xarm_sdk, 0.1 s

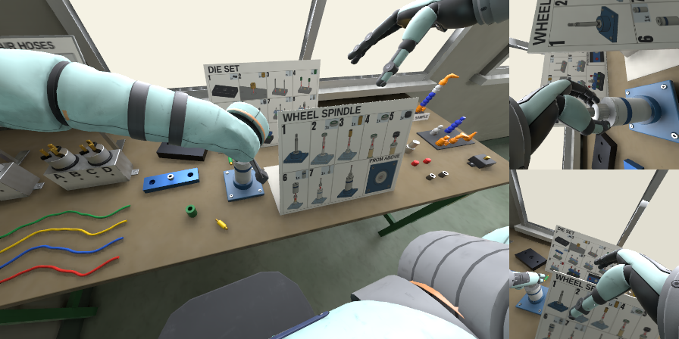R 378 -313 385, 12 46 -88, 97 -26 0, 81, tips 13 -10 103, 18 89 104, 3 90 105. L 457 -116 155, 33 27 -90, -63 77 0, 36, tips 13 -15 105, 20 -63 105, 6 -64 105. Base. Head -19 44. Camera 145 -29 493, 57 -23 -78, -32 -95 5
right.set_servo_cartesian([378.2, -313.2, 385.4, -179.9, -28.1, 75.1])
right.set_gripper_position(850)
right.move_thumb(12.7, -10.4, 103.3)
right.move_index(17.8, 89.0, 104.3)
right.move_middle(3.4, 89.6, 105.3)
left.set_servo_cartesian([456.7, -116.5, 154.5, -180.0, 25.2, -140.6])
left.set_gripper_position(380)
left.move_thumb(13.2, -14.9, 104.6)
left.move_index(19.7, -63.3, 105.4)
left.move_middle(5.6, -63.6, 105.0)
base.move(0.0, 0.0, 0.0)
head.move(-18.9, 43.7)

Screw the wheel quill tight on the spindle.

right.set_servo_cartesian([378.5, -312.9, 385.4, -179.9, -28.1, 75.1])
right.move_thumb(12.6, -10.3, 103.3)
left.set_servo_cartesian([456.7, -116.3, 154.4, -180.0, 25.2, -140.6])
left.set_gripper_position(293)
left.move_thumb(12.2, -19.9, 104.6)
left.move_index(19.7, -58.3, 105.4)
left.move_middle(5.6, -58.6, 105.0)
base.move(-0.1, -0.1, 0.0)
